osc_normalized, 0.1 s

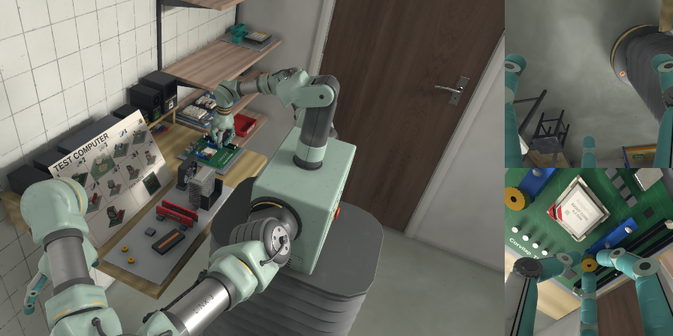R 474 -535 51, 0 0 -100, 27 -96 0, 22, tips 0 -19 146, 17 9 146, -17 10 147. L 329 427 308, 0 0 -100, 30 -95 0, 142, tips 0 82 147, 71 -41 147, -71 -41 147. Base. Camera -89 765 1011, 24 -76 -60, -92 -38 12

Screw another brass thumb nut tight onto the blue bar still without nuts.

[0.000, -0.001, -0.005, -0.001, 0.001, 0.305, 0.69, 0.000, 0.000, 0.000, 0.000, 0.000, 0.000, 0.000, 0.000, 0.000, 0.000, 0.000, 0.000, 0.000, 0.000, 0.000, -1.00, 0.000, 0.000, 0.000, 0.000, 0.000, 0.000, 0.000, 0.000, 0.000, 0.000, 0.000, 0.000]
